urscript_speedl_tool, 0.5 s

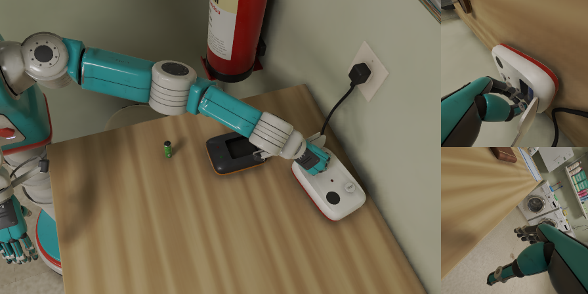R -274 606 173, 0 100 0, 33 0 -94, 63, tips 10 -8 81, 14 69 82, 3 70 83, -8 70 80, -19 69 68. L 240 626 348, 54 62 58, -60 -21 77, 3, tips 10 -24 82, 15 -37 82, 4 -37 82, -7 -27 44, -14 -26 40. Camera 678, 6 86 50, 100 -7 0

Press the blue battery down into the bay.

speedl(in_tool([0.000, 0.000, 0.000, 0.00, 0.00, 0.00]), a=5) # right
rq_move(0) # right
set_thumb([0.000, 0.000, 0.000]) # right
set_index([0.000, 0.000, 0.000]) # right
set_middle([0.000, 0.000, 0.000]) # right
set_ring([0.000, 0.000, 0.000]) # right
set_little([0.000, 0.000, 0.000]) # right
speedl(in_tool([0.015, -0.002, 0.013, -0.06, -0.07, 0.04]), a=5) # left
rq_move(245) # left
set_thumb([0.000, 0.000, 0.000]) # left
set_index([0.000, 0.000, 0.000]) # left
set_middle([0.000, 0.000, 0.000]) # left
set_ring([0.000, 0.000, 0.000]) # left
set_little([0.000, 0.000, 0.000]) # left
